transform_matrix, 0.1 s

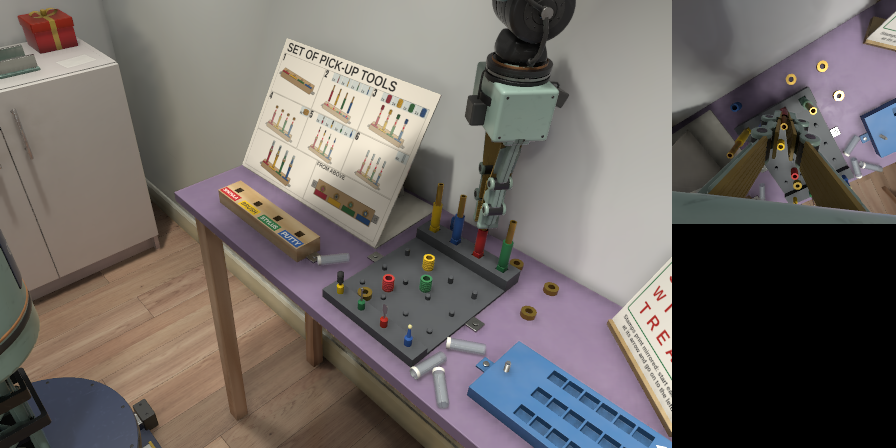R 763 -583 114, 0 0 -100, -61 -79 0, 9. Camera 74 -961 637, 54 59 -59, 74 -67 1
matrix: 0.793 -0.609 0.001 0.763 -0.609 -0.793 -0.001 -0.583 0.001 0.000 -1.000 0.114; gripper: 0.009

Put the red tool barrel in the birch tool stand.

matrix: 0.793 -0.609 0.002 0.762 -0.609 -0.793 -0.001 -0.582 0.002 0.000 -1.000 0.130; gripper: 0.000
